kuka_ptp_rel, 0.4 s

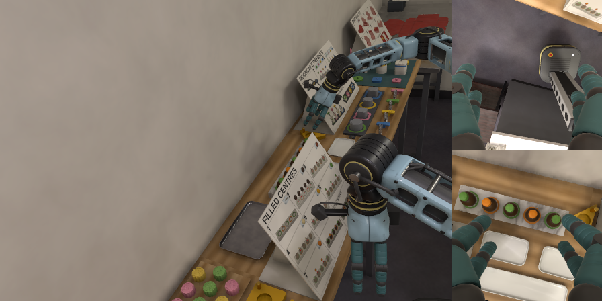R joints 80 79 -81 109 -110 64 -53, 542 -375 1069, 51 -2 -86, -4 -100 0, 79, tips 19 -48 131, 19 47 131, -19 48 131, -19 -48 131. L joints 152 75 -128 106 110 -108 119, 394 380 1225, 0 0 -100, 0 -100 0, 112, tips 19 66 131, 19 -66 131, -19 -66 131, -19 66 131. Torso joints 785. Base. Camera 427 865 1823, 30 -77 -56, -95 -23 -19

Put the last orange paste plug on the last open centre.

R: PTP_REL {A1 -0.03, A2 0.06, A3 0.07, A4 0.21, A5 -0.06, A6 0.07, A7 0.15}
L: PTP_REL {A1 0.05, A2 0.08, A3 0.01, A4 0.07, A5 -0.02, A6 -0.05, A7 0.02}
